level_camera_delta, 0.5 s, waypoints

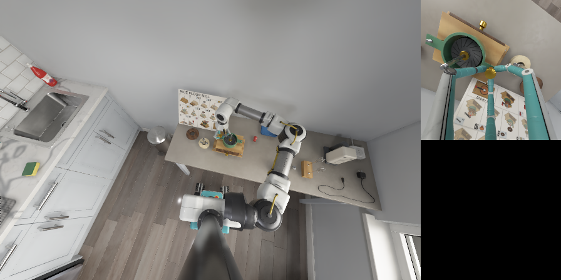R 69 931 448, 0 100 0, -96 0 27, 21, tips 0 -17 198, 14 8 198, -15 8 198. Base. Camera 1072, 0 91 41, 100 0 0

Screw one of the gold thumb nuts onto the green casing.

R501498501500465500510t500495500i504502500m496502500
